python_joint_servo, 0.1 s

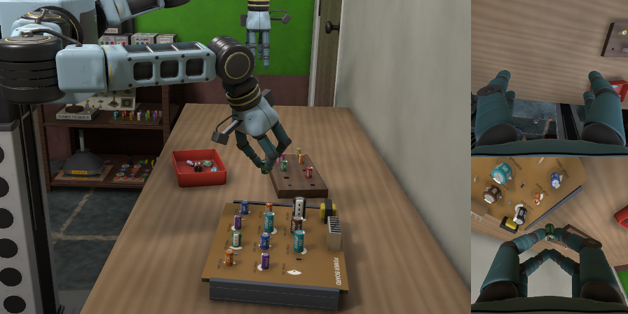R joints 82 85 -82 105 -83 64 71, 504 -373 139, 38 27 -89, -59 81 -1, 8, tips 18 -11 130, 19 13 130, -19 5 128, -19 -4 128. L joints 108 34 -96 77 -77 98 -47, 543 177 232, 0 0 -100, 0 -100 0, 112, tips 19 66 131, 19 -66 131, -19 -66 131, -19 66 131. Torso joints 628. Base. Camera 359 -1288 480, 8 93 -35, 100 -8 2
right.servo_j([1.438, 1.483, -1.431, 1.826, -1.442, 1.115, 1.246])
right.gripper.move(0.008)
right.move_thumb(0.018, -0.011, 0.130)
right.move_index(0.019, 0.013, 0.130)
right.move_middle(-0.019, 0.005, 0.128)
right.move_ring(-0.019, -0.004, 0.128)
left.servo_j([1.880, 0.586, -1.669, 1.342, -1.337, 1.702, -0.813])
left.gripper.move(0.112)
left.move_thumb(0.019, 0.066, 0.131)
left.move_index(0.019, -0.066, 0.131)
left.move_middle(-0.019, -0.066, 0.131)
left.move_ring(-0.019, 0.066, 0.131)
torso.move(0.628)
base.move(0.000, 0.000, 0.000)

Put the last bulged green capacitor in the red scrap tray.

right.servo_j([1.404, 1.496, -1.420, 2.008, -1.367, 1.076, 1.117])
right.gripper.move(0.000)
right.move_thumb(0.018, 0.019, 0.111)
right.move_index(0.019, -0.031, 0.094)
right.move_middle(-0.019, -0.031, 0.096)
right.move_ring(-0.019, 0.031, 0.097)
